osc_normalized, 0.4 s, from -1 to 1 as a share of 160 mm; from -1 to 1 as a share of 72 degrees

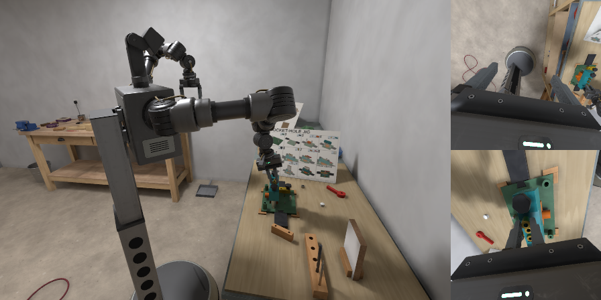R 520 -295 152, 20 -17 -97, -72 64 -26, 18. L 359 260 489, 1 0 -100, 57 -82 0, 110. Base. Camera -112 -998 691, 44 82 -37, 87 -49 -5

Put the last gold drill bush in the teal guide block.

[0.016, -0.011, -0.060, 0.000, 0.000, 0.000, 1.00, 0.000, 0.000, 0.000, 0.000, 0.000, 0.000, -1.00, 0.000, 0.000, 0.000]
